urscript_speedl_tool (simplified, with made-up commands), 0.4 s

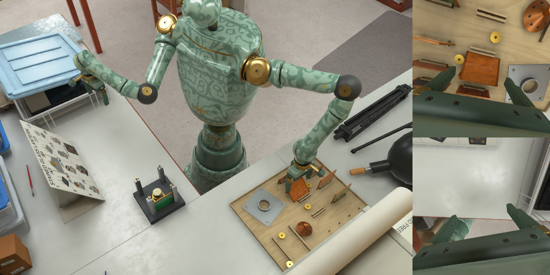R -530 1101 1162, 0 100 0, -77 0 64, 110. L 366 1281 795, 5 100 -9, -83 -1 -56, 110. Base. Camera 2142, -2 77 64, 100 2 0

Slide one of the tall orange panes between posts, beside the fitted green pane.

right: speedl(in_tool([0.000, 0.000, 0.000, 0.00, 0.00, 0.00]), a=5)
right: rq_move(0)
left: speedl(in_tool([-0.007, 0.002, 0.071, 0.00, 0.00, 0.00]), a=5)
left: rq_move(1)
set_base([0.000, 0.000, 0.000])
